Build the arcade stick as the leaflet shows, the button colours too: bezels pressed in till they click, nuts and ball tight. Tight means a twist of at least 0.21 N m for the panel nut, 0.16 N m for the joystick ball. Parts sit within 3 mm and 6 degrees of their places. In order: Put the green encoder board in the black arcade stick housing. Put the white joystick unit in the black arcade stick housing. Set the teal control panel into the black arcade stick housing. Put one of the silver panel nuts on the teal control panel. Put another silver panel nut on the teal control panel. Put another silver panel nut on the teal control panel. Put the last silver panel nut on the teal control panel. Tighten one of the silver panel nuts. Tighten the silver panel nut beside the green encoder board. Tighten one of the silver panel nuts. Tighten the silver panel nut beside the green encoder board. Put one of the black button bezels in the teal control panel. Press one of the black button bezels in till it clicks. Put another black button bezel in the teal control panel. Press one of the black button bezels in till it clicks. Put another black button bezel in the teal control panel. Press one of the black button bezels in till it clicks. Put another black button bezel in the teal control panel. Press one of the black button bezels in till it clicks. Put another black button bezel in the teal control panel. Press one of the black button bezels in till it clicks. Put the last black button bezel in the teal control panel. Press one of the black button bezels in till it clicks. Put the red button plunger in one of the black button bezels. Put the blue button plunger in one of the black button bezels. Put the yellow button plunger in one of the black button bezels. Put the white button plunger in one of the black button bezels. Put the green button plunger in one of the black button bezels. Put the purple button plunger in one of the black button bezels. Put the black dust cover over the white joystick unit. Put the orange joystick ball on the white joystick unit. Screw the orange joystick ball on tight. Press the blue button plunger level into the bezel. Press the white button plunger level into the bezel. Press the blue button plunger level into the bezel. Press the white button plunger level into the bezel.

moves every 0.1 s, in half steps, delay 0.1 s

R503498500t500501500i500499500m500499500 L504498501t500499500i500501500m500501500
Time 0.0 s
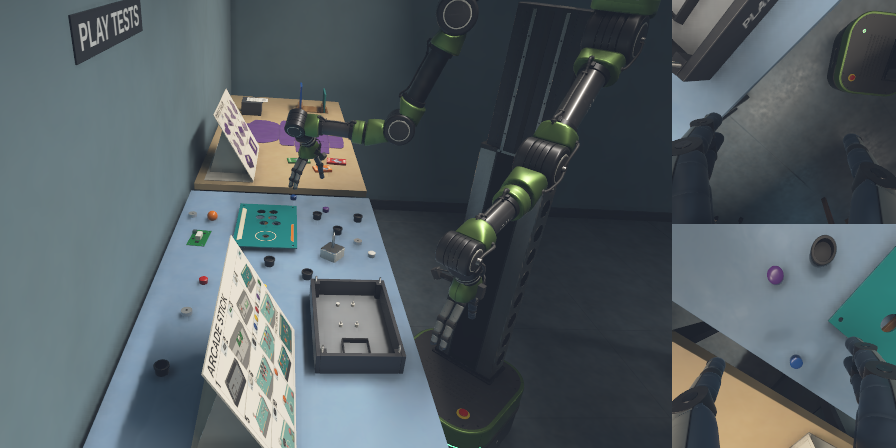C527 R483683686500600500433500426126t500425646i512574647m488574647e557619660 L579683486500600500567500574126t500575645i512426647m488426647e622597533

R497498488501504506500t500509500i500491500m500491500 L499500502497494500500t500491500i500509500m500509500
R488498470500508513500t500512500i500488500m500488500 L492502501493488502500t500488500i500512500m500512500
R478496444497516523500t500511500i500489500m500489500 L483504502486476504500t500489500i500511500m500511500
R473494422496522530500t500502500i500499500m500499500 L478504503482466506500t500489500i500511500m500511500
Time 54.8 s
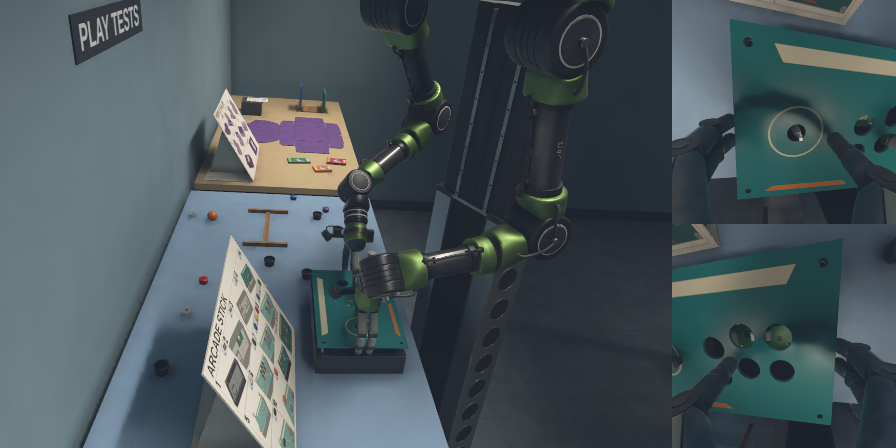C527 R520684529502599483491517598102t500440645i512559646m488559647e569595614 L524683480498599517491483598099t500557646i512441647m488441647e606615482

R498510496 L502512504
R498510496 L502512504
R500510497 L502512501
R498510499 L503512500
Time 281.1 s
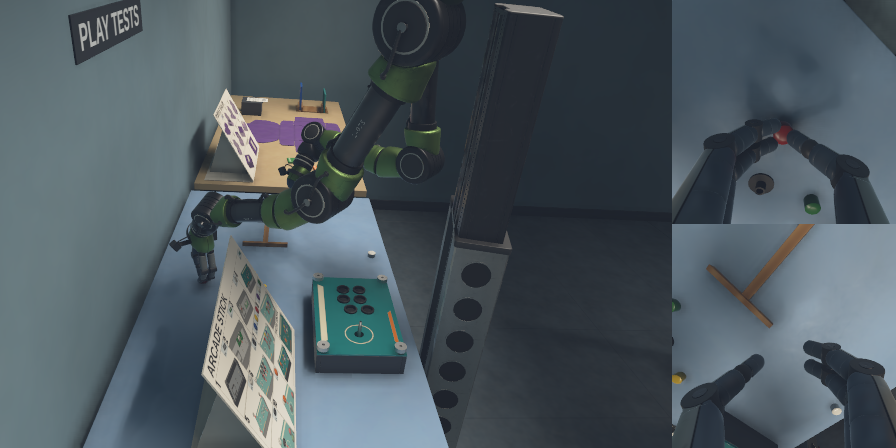C527 R478677610500600499563501578043t500470646i512529647m488529647e557616572 L420700546500600500441500581007t500512643i512488646m488487646e498608490

R475508615501550498500
R475508615501550498500
R476510617502550501500
R477512615502550501500
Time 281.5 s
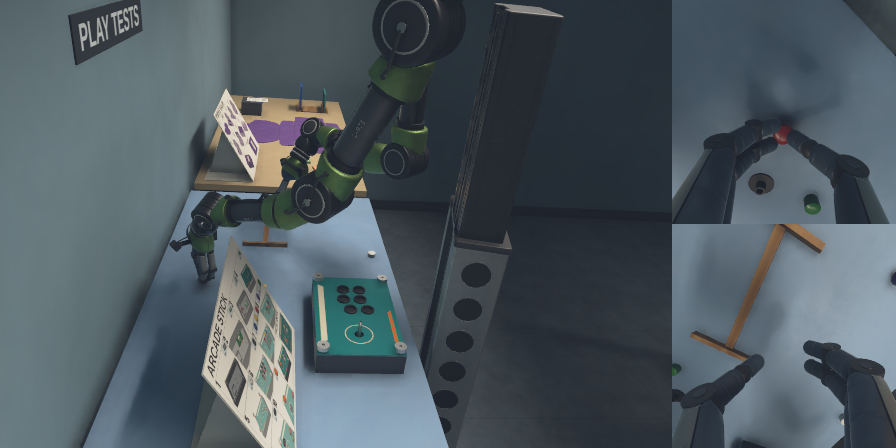C527 R474679629500600499582500557043t500470646i512529647m488529647e548617579 L420700546500600500441500581007t500512643i512488646m488487646e498608490

R480514615502550501500
R482514616503550500500
R485516616503548500500
R487518615503548500500
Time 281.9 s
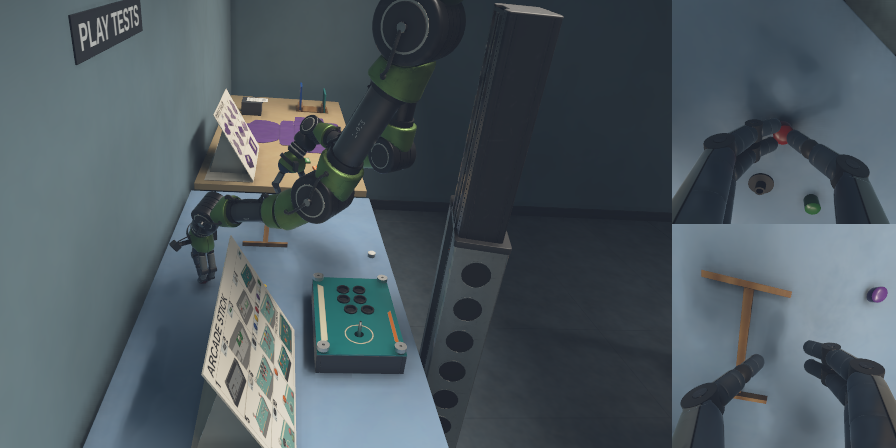C527 R470681648500600499595500532043t500470646i512529647m488529647e540616589 L420700546500600500441500581007t500512643i512488646m488487646e498608490

R490520615502548501500
R493524615502550501500
R499526614502550501500
R503530612503550500500
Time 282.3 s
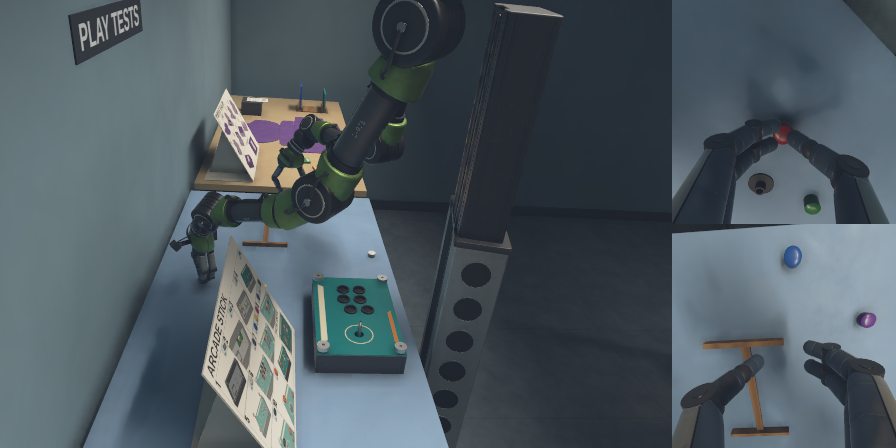C527 R468685665500600499600500508043t500470646i512529647m488529647e535614597 L420700546500600500441500581007t500512643i512488646m488487646e498608490

R509534607503550500500
R513536600503550500500
R515534581502548501500 L504504498501498498500
R514526560502546501500
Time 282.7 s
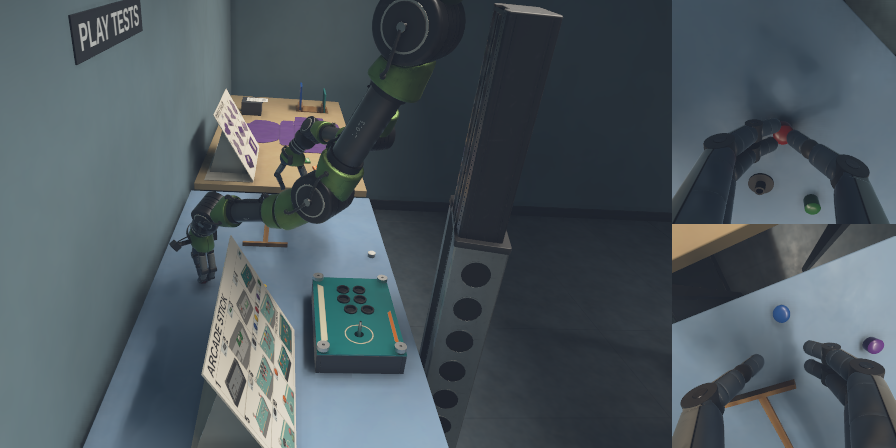C527 R469690683500600499598500480043t500470646i512529647m488529647e530610609 L420700546500600500441500581007t500512643i512488646m488487646e498608490

R511516534503534500500
L505504497500500500500
hold
hold
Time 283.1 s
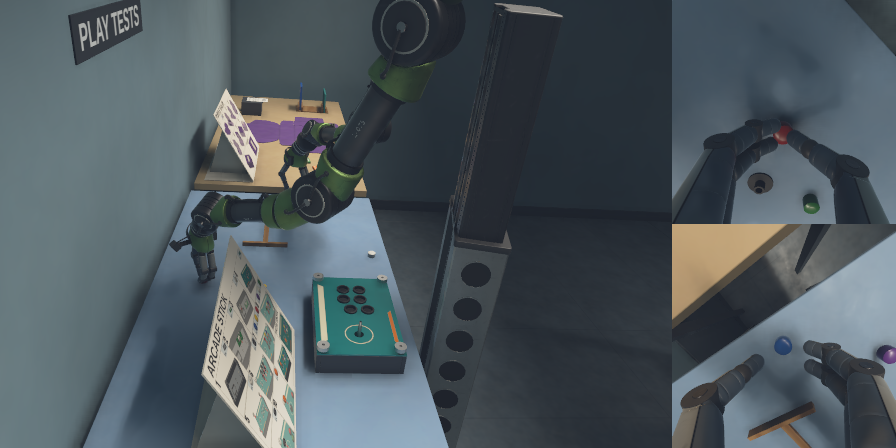C527 R471694691500600500591500459043t500470646i512529647m488529647e528608614 L420700546500600500441500581007t500511643i512488646m488487646e498609490

R501498496500500500500 L504504498
hold
L504496498
R501498498 L504480498
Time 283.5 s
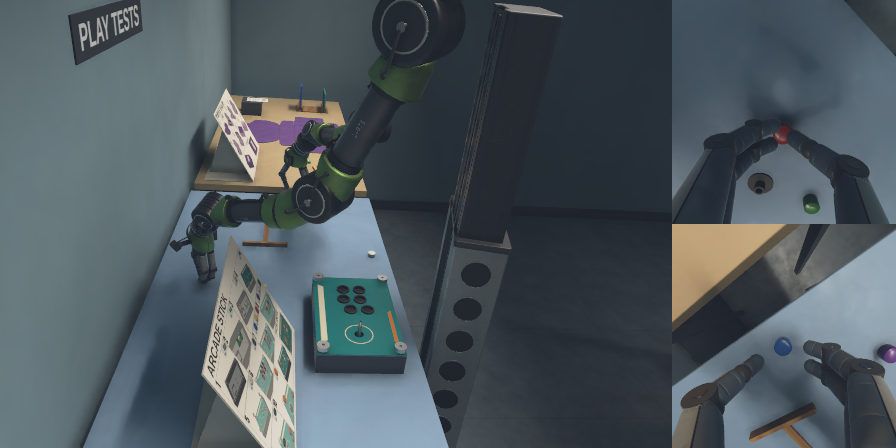C527 R471694691500600500591500459043t500470646i512529647m488529647e528608614 L420700546500600500441500581007t500511643i512488646m488487646e498609490

L519470492500504500500
L545466482500508500500t500495498i500504499m500505498
L579472468500512500500
L605474458500514500500t500494498
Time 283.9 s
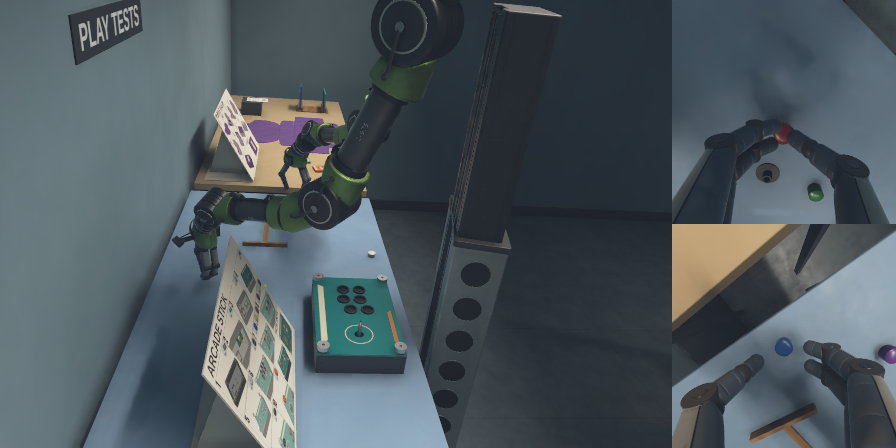C527 R471694692500600500591500459043t500470646i512529647m488529647e528608614 L426696544500600500444500583007t500512643i512489646m488487646e505612486

L619474454500516500500t500492497i500505498m500506498
L624474450500516500500t500491496i500506497m500507497
L624474450501516498500t500490496m500508498
L624474450501516498500t500491497i500508497m500508497
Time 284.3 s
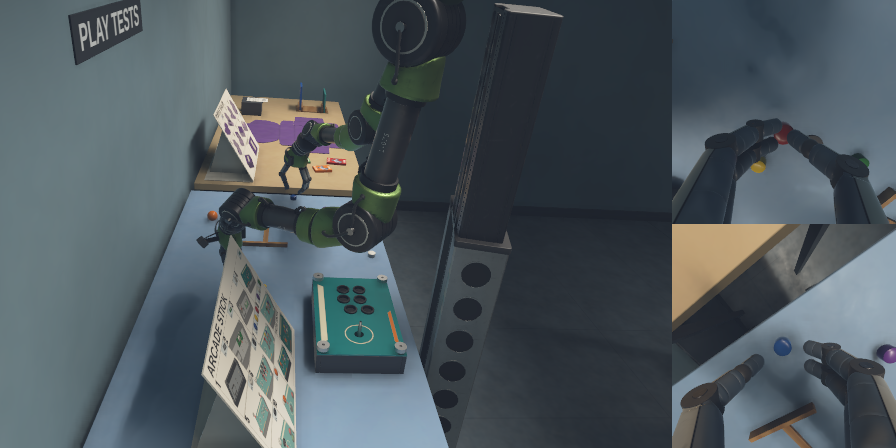C527 R471694691500600500591500459043t500470646i512529647m488529647e528608614 L445692536499600500451500587007t500512643i512490645m488487646e524617474

L624474450501516498500
L625474452498516499500
L625474452498514499500
L625474452498516499500
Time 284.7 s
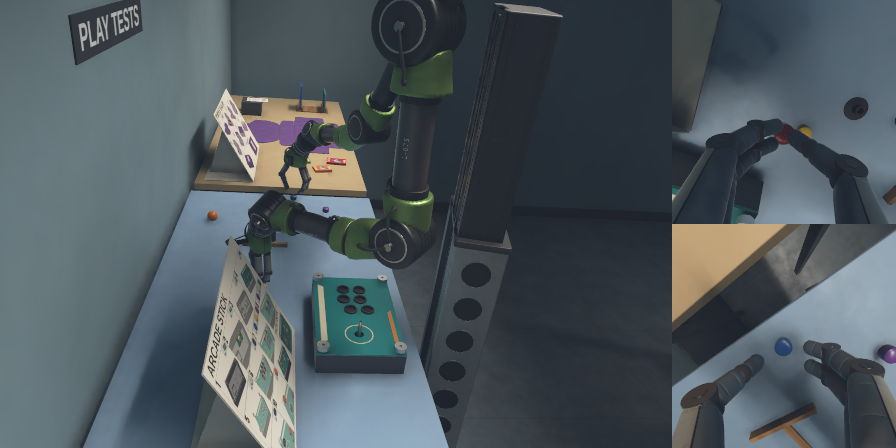C527 R471694691500600500591500459043t500470646i512529647m488529647e528608614 L462688530499600500458500591006t500512644i512490645m488487646e537617465

L624474450501516498500
L624474450501516498500
L624474450501514498500
L625474452500514500500
